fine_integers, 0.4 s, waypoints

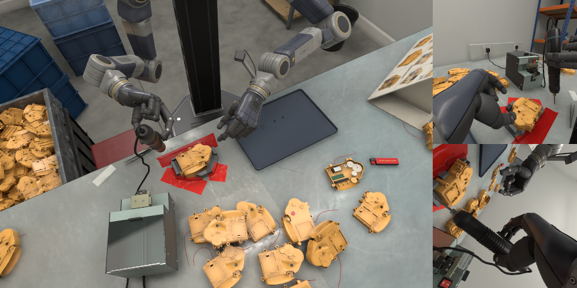R 497 -252 194, 98 -8 -20, 9 100 0, 37, tips 17 21 125, 24 75 125, 7 73 126, -10 43 56, -22 42 51. L 488 -75 121, 5 -75 -66, -91 24 -34, 26, tips 15 -18 125, 15 -74 125, 6 -43 74, -10 -41 67, -21 -39 60. Base. Camera 883 -178 738, -50 11 -86, 28 96 -4
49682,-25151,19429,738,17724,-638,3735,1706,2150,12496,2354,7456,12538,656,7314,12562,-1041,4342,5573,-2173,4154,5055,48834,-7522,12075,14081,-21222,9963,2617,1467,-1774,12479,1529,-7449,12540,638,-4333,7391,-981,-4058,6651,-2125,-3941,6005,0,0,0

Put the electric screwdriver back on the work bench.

51102,-28877,18011,3177,19511,-2148,2235,1520,3669,12193,2232,6718,12404,575,6589,12359,-1057,4367,5548,-2123,4155,5046,47793,-4453,14108,14041,-21239,9910,2570,1512,-1877,12472,1514,-7443,12594,646,-4326,7396,-989,-4080,6636,-2105,-3944,6014,-11,1,0
